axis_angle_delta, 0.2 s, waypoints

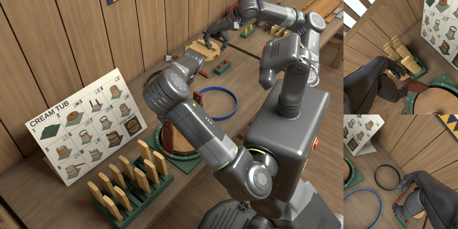R 401 -331 302, 0 0 -100, 99 16 0, 40, tips 15 20 124, 24 74 126, 6 74 125, -10 40 66, -22 39 59. L 406 42 232, 1 6 -100, -21 -98 -6, 27, tips 15 -26 124, 24 -68 125, 7 -68 125, -10 -40 63, -21 -39 58. Base. Camera -66 707 1146, 38 -55 -74, -85 -53 -4

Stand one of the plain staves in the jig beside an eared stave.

right position: 0.0 0.0 0.0; rotation: -0.51 -0.86 0.01 0.1; thumb: 0.0 -0.1 0.0; ring: 0.0 0.0 0.0; little: 0.1 0.0 0.0
left position: 0.1 0.7 1.7; rotation: 0.01 0.00 -1.00 9.5; gripper: 2.7; thumb: 0.0 0.0 0.0; index: 0.0 -0.1 0.0; middle: 0.0 0.0 0.0; ring: 0.0 0.0 0.1; little: 0.0 0.0 0.1
base: 0.0 0.0 0.0
